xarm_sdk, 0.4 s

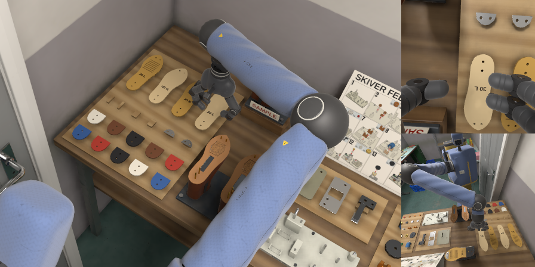R 860 -179 107, -1 0 -100, 28 96 0, 49, tips 0 -36 160, 15 35 161, -15 35 161. Base. Camera -167 -329 1384, 58 10 -81, 28 -96 8
arm.set_servo_cartesian([859.8, -178.6, 107.1, -179.8, -0.5, 163.7])
arm.set_gripper_position(275)
arm.move_thumb(0.0, -36.4, 159.8)
arm.move_index(15.2, 35.1, 161.3)
arm.move_middle(-15.2, 35.4, 161.4)
base.move(0.0, 0.0, 0.0)

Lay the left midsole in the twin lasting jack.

arm.set_servo_cartesian([902.1, -163.3, 59.3, -180.1, 0.2, 163.7])
arm.set_gripper_position(276)
arm.move_index(15.2, 35.6, 161.1)
arm.move_middle(-15.2, 35.9, 161.4)
